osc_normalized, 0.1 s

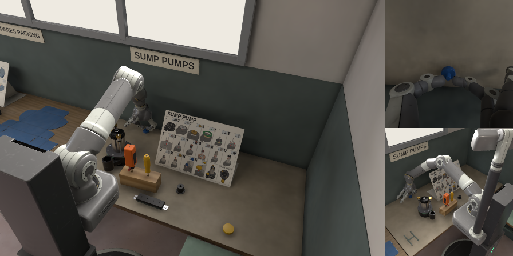R 761 159 27, 18 0 -98, 0 100 0, 14, tips 0 -20 157, 30 124 157, 0 17 160, -30 125 157. Base. Camera -397 -571 1029, 76 28 -59, 37 -93 4

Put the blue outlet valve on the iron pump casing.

[0.000, 0.000, 0.000, 0.000, 0.000, 0.000, 0.82, 0.000, 0.000, 0.000, 0.000, 0.000, 0.000, 0.000, 0.000, 0.000, 0.000, 0.000, 0.000, 0.000, 0.000, 0.000]
